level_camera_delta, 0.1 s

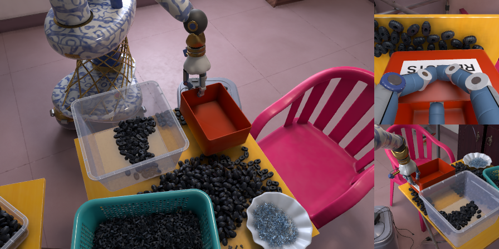R 68 727 721, 9 97 -21, 99 -12 -10, 0, tips 0 -6 145, 6 2 146, -9 5 147. Camera 827, 3 79 62, 100 -4 0

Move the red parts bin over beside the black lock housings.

R507500483497500499536t500524482i468483471m535479468
